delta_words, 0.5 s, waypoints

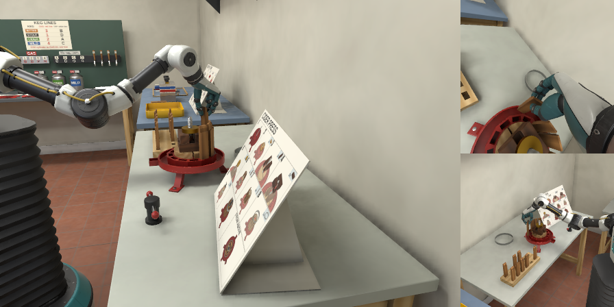R -93 247 1167, -8 99 9, 76 0 65, 10, tips 15 34 124, 23 59 125, 6 58 125, -11 43 56, -22 42 51. Base. Camera 454, 0 33 94, 100 0 0

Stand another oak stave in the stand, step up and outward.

R right 15 down 5 near 34 ccw 2 close 10t501511497i499495498m500495498r500500500l501500500 B500500500
